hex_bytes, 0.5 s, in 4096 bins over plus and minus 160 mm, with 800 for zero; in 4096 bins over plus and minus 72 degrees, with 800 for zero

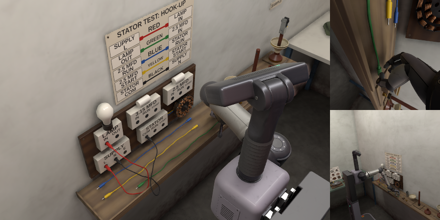R 260 1167 1144, 51 75 42, -70 7 71, 8, tips 14 25 91, 15 54 92, 6 37 62, -8 34 56. Base. Camera 1181, -1 70 72, 100 1 0

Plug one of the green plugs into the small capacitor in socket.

83381383C800800800EA580081A8098007E5804800800800800800800800800800
